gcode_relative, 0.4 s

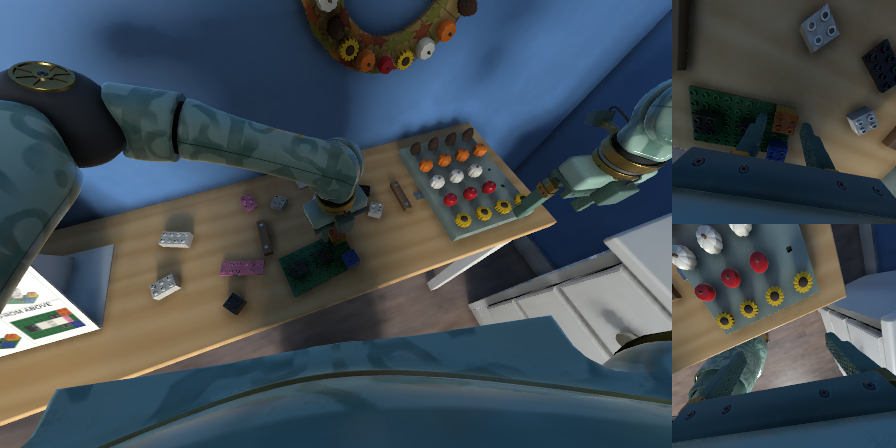R 354 -446 140, 0 0 -100, 0 -100 0, 110. L 406 -41 47, 0 -1 -100, 35 -94 1, 47. Base. Camera 166 -9 530, 47 -6 -88, -13 -99 0

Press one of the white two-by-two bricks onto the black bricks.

T2 G91 G1 X-0.1 Y61.5 Z52.0 A0.1 B0.3 C4.1 S46.8
